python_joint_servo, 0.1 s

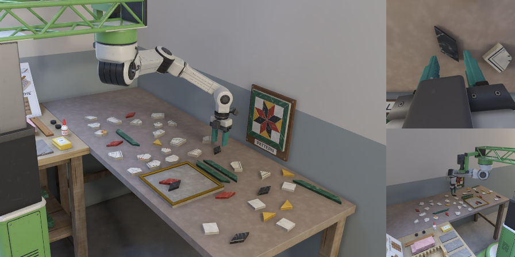R joints -31 86 122 66 -100 -59 141, 884 -15 47, 0 1 -100, -10 99 1, 48. Torso joints 503. Base. Camera -487 -1238 897, 64 66 -40, 73 -68 5
arm.servo_j([-0.541, 1.496, 2.135, 1.152, -1.739, -1.032, 2.453])
arm.gripper.move(0.048)
torso.move(0.503)
base.move(0.000, 0.000, 0.000)

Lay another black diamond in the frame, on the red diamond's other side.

arm.servo_j([-0.545, 1.483, 2.137, 1.153, -1.726, -1.016, 2.457])
